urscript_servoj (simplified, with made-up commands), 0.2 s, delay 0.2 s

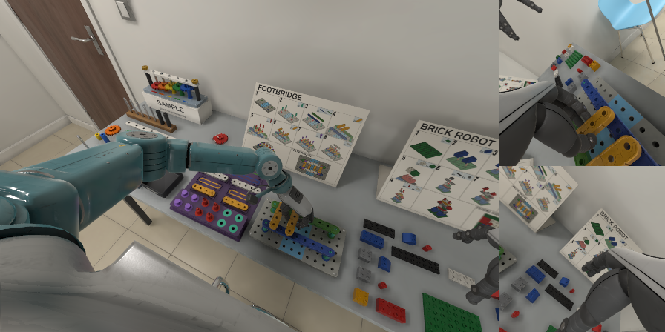R joints 89 80 -103 140 -139 64 -108, 383 -294 253, 0 0 -100, 100 0 0, 96, tips 15 -12 123, 21 106 124, 4 106 125. L joints 59 28 -85 85 87 -45 -45, 413 30 87, 0 -3 -100, 2 100 -3, 20, tips 15 -29 124, 24 -64 125, 6 -64 125. Torso joints 398. Base. Camera 110 33 670, 58 28 -77, 43 -90 0
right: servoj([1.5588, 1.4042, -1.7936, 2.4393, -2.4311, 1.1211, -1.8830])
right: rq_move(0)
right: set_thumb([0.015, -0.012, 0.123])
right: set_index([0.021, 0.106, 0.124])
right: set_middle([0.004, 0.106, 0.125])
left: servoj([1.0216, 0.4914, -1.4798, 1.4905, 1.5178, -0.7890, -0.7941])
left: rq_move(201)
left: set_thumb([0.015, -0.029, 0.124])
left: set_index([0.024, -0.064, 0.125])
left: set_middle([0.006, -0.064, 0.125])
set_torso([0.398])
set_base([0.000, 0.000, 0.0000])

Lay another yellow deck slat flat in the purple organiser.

right: servoj([1.5611, 1.4049, -1.7919, 2.4416, -2.4283, 1.1239, -1.8836])
left: servoj([1.0472, 0.7107, -1.4762, 1.6867, 1.4202, -0.7193, -0.5356])
left: rq_move(241)
left: set_thumb([0.016, -0.038, 0.121])
left: set_index([0.023, -0.060, 0.124])
left: set_middle([0.006, -0.061, 0.123])
set_torso([0.397])
